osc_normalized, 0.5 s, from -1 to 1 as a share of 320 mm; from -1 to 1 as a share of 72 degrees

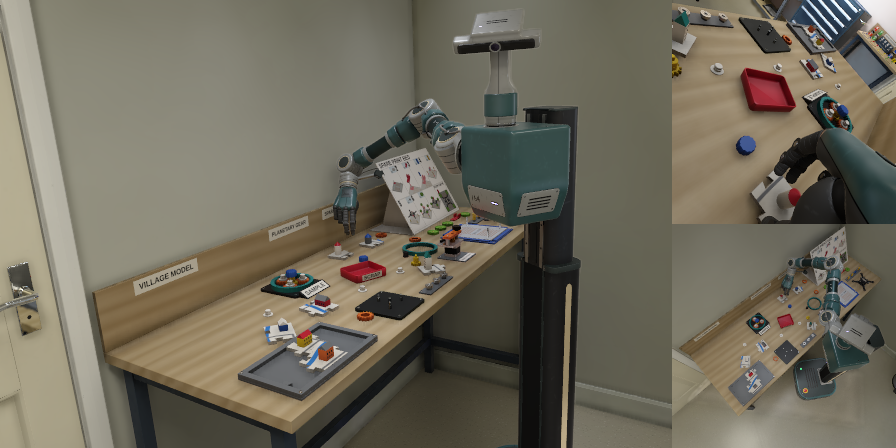R 205 -600 88, 0 -1 -100, 54 84 -1, 41, tips 15 19 124, 24 75 125, 6 75 125, -10 40 66, -21 40 60. Base. Camera 876 1110 582, -33 -91 -25, -93 35 -7

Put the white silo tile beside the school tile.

[-0.234, -0.173, -0.006, 0.000, -0.004, -0.173, 0.14, 0.000, 0.000, 0.000, 0.000, 0.000, 0.000, 0.000, 0.000, 0.000, 0.000, 0.000, 0.000, 0.000, 0.000, 0.000, 0.000, 0.000, 0.000]
